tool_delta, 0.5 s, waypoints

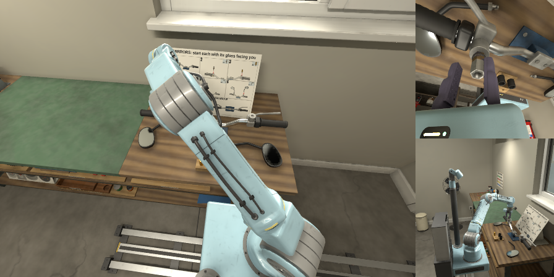R -148 494 539, 0 100 0, 85 0 52, 35. Base. Camera 647, 0 81 58, 100 0 0

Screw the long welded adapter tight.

R515501500500500386500 B500500500
